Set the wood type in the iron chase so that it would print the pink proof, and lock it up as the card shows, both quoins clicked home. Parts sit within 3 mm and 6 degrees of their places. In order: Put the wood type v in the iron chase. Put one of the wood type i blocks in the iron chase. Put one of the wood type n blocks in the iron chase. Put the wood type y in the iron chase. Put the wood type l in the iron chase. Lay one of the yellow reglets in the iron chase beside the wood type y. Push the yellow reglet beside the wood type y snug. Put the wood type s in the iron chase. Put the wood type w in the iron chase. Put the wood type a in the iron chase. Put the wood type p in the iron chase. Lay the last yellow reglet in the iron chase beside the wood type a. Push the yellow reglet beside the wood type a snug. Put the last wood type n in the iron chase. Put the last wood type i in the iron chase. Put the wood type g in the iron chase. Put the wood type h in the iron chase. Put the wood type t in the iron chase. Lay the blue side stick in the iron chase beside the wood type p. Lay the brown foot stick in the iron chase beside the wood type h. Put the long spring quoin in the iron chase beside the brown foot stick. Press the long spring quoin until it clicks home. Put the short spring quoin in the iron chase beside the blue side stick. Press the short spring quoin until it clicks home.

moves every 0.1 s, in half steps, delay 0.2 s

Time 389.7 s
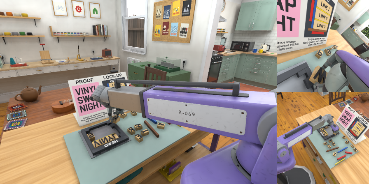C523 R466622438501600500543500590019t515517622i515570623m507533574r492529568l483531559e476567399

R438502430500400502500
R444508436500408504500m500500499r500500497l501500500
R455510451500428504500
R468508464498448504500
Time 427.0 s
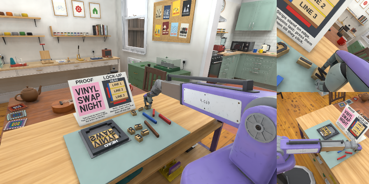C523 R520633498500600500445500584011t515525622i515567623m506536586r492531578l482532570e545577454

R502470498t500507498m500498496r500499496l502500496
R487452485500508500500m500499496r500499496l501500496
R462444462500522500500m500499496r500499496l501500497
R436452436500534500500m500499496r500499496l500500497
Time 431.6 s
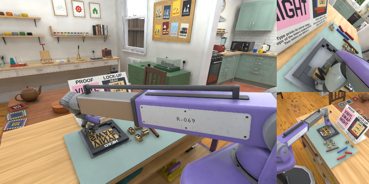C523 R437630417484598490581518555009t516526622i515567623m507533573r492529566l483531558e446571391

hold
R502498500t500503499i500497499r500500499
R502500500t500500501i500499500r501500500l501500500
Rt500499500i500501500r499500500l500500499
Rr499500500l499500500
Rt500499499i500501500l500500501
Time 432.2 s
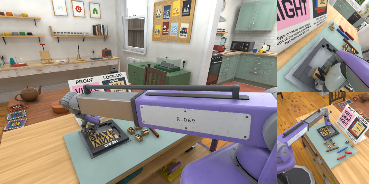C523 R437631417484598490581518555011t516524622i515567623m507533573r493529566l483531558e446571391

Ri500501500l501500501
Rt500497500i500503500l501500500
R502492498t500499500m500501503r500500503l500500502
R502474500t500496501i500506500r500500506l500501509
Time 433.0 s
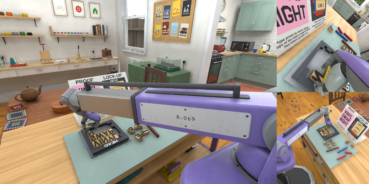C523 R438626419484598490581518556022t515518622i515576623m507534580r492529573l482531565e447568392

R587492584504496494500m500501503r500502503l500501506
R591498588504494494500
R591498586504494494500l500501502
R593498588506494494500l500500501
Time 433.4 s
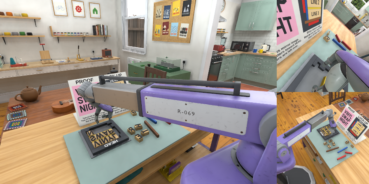C523 R455622435488599492580514558036t515509622i515585623m507536586r492531577l482532568e459565403

R593498586506496494500l500500501
R593498588506496494500
R593498588504496494500
R591498588506494494500
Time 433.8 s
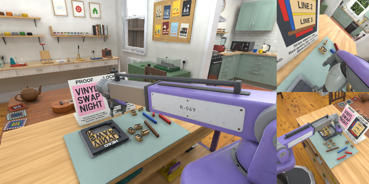C523 R473622453492600494578510562036t516509622i515586623m507536586r492531578l482532570e474565416

R589498586506494494500
R591500586506496494500
R591502584504496494500
R579506575504496494500
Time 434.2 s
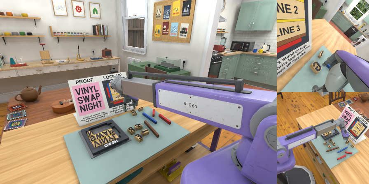C523 R491622471496600497576505565036t515509622i515586623m507536587r492531578l482532570e488566430

R566510564506496494500
R549510547
R532506528504498498500
R515502513
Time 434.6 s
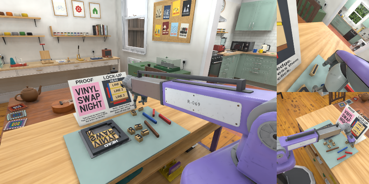C523 R507624486500600499574501567036t515509622i515586623m507536587r492531578l482532570e501569442

R506500502
R502498498500500500500
hold
Rt500499500i500499500
R496508506t500502500i500495500
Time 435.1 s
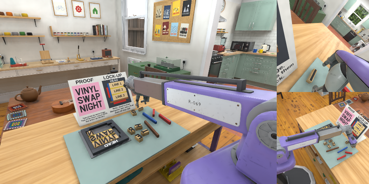C523 R510625488500600500574500567036t515509622i515586623m507536587r492531578l482532570e504570445

R487524513t500506500i500492500
R487532511t499510500i499490500
R494532506t499509500
R500524500t500507500i500494500
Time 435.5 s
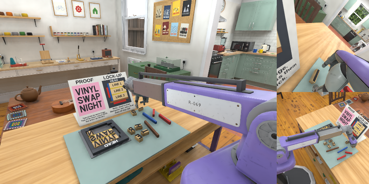C523 R508628490500600500574500567030t516513622i515579623m507536587r492531578l482532570e503572447

R502516498t500505500i500495500
R502508498t500497500i500499500
Rt500498500i500495500m500500499l501500500
Rt501502499i501492499m500498496r500499496l501499497
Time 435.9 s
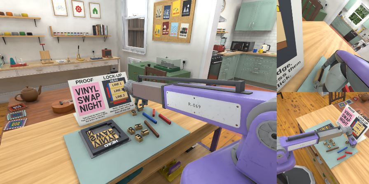C523 R507633490500600500574500567020t515519622i515574623m507536587r492531578l482532570e502577448

Rt501505499i501494499l502499496
Rt501511498i501492499m500498496r500499496
R502492498m500498496r500499496l502499496
R502474498m500498496r500499496l501499496
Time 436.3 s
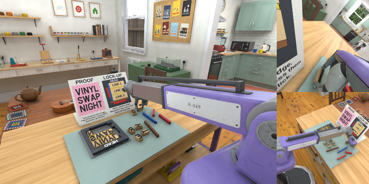C523 R507633490500600500574500567020t515517622i515571623m507534583r492531575l483531567e502577448

R495454492500494500500t500508499i501491499m500499496r500499496
R468444466500480500500t500507499m500499496r500499496l501500498
R440448438500462500500m500499496r500499496l501501498
R417468415500450500500
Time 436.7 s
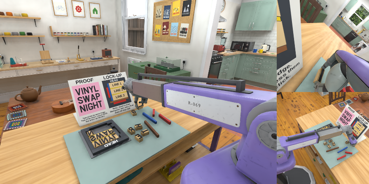C523 R506627489500600500572500570018t515518622i515571623m507533578r492529571l483530562e502573447

R406488404500442500500m500500497r500500496l500501499
R402498402500440502500
R404498404500440502500
R404498402500440502500
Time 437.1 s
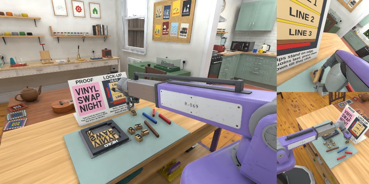C523 R489622472501600500543499590018t515518622i515571623m507532574r492529568l483531560e496568428

R400498399500440502500m500500499r499500497l501500500
R402500402498440502500
R402500404498440502500
R404500404498440502500
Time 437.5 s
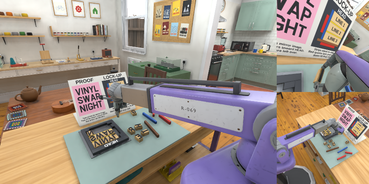C523 R468622452501600501502499600018t515518622i515571623m507532573r492529567l483531559e490567409

R408500406498442502500
R413504412498446502500
R426508427498454502500
R447510447498466502500
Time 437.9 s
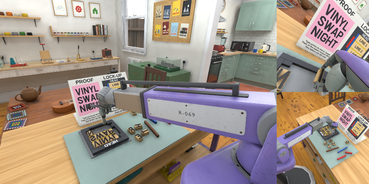C523 R449622433501600500462500593018t515518622i515571623m507532573r492529566l483531558e483567394

R468508466500478502500
hold
R496500496
R502498500498500502500
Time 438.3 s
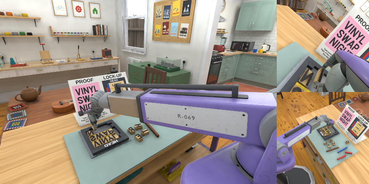C523 R439624423501600501443500582018t515518622i515571623m507532573r492529566l483531558e478569388

R502498500
hold
hold
R502504506506500504500
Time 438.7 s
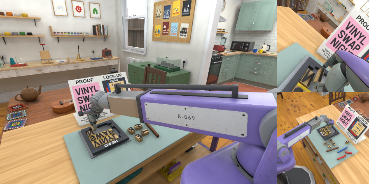C523 R439624423500600500443500582018t515518622i515571623m507532573r492529566l483531558e478569388

R501514516513502509500
R503522514517502511500
R504524504515502511500
R502520496509500509500
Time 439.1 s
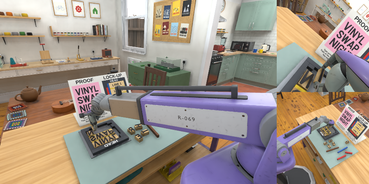C523 R438626425496600506444493582018t515518622i515571623m507532573r492529566l483531558e479571388

R500514496
R496508494
R492502494
R492500494
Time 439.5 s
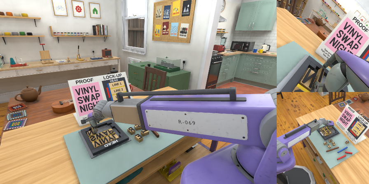C523 R438630425492599511444486582018t515518622i515571623m507532573r492529566l483531558e481577385

hold
hold
hold
Rt501505499i501494499r500500499l500500501
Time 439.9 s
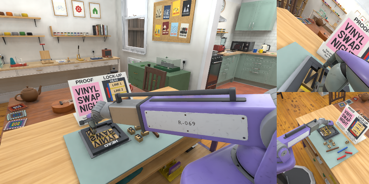C523 R437631424492599511444486582018t515518622i515571623m507532573r492529566l483531558e480578384

Rt500501500i500499500l500500501
Rt500499500i500501500r499500500l501500500
R502500498r499500500l501500500
Rt500499500i500501500r500500499
Rt500499500r500500499
Rt501496500i500504500
R502492500t501494500i500508500m500500504r500500503l500500502
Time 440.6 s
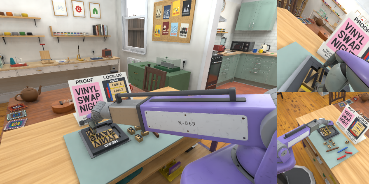C523 R437631424492599511444486582021t514517622i515573623m507532573r492529567l483531558e480578384

R504474500m500502507r500500505l500501508
R514458505t501496500i500503500m500501506r500502509
R542454533496504496500t501500500m499503509l500500504
R572462563492506494500t500502500m499501503r499502505l500500502
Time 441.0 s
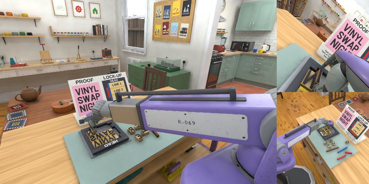C523 R437628424492599511444486582030t515511622i515580623m507533578r492529571l483531563e480577384

R591476584488506493500t500504500m500501503l500501505
R598492590488506493500m500501503
R600498593489508491500t500503500l500501502
R602498593489508491500m500501503l500501502
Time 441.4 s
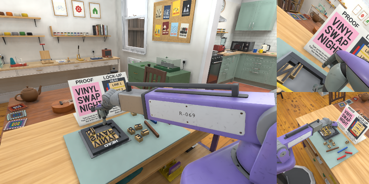C523 R451622437496600505447493584029t515513622i515580623m506535583r491531577l482532568e488569394

R602498591489508491500m500501502
R602498591488508493500m500501501
R602498591488508493500
R598500590488508493500l500500501
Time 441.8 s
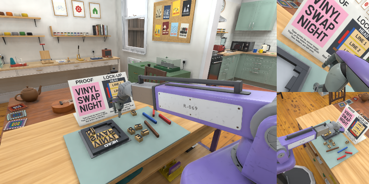C523 R472622455501600497451503587027t515516622i515580623m506536587r491531578l482532570e502567412

R589508582490506493500
R576514567492504494500
R557514548494504496500
R536510530496504496500
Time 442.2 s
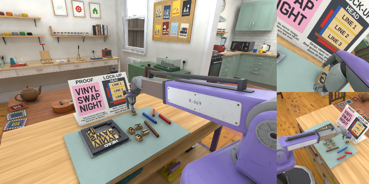C523 R491623472505599489456512589027t515516622i515580623m506536587r491531578l482532570e515566431

R517504513498502498500
hold
hold
R500500498
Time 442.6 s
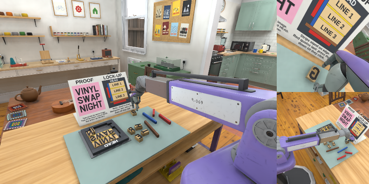C523 R497626478507599486458516589027t515516622i515580623m506536587r491531578l482532570e520567439

R490512495
R483526491
R487532491
R496530494
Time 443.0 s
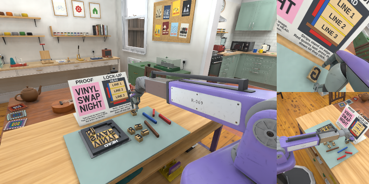C523 R496627477507599486457516589027t515516622i515580623m506536587r491531578l482532570e519568439

R500522498
R502512500
R502504500
R502500498
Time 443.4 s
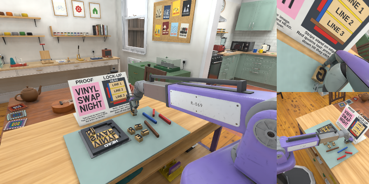C523 R494633477507599486458516589027t515516622i515580623m506536587r491531578l482532570e518573438

hold
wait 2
R502500500t500502500i500499500
Rt500505500i500495500
Rt500509500i500492500
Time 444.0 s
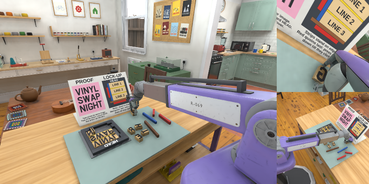C523 R494634476507599486458516589027t515516622i515580623m506536587r491531578l482532570e517574438

R502498498t500508500i500491500
Rt500496500i500495500
Rt500500499i500491499m500499498r500499498l501500499
Rt501504499i501490499m500498496r501499496l501499496
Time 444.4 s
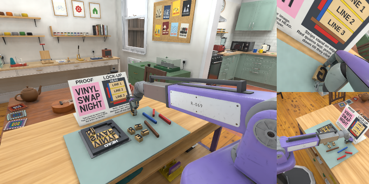C523 R494634477507599486458516589020t515521622i515575623m506536587r491531578l482532570e517574438

R502488498t501511498i501492499m500498496
R502468498i501492499m500498496r500499496l501499496
R493448490500484500500m500498496r500499496l501500496
R476436474500454500500t500508499m500498496r500499496l501500496
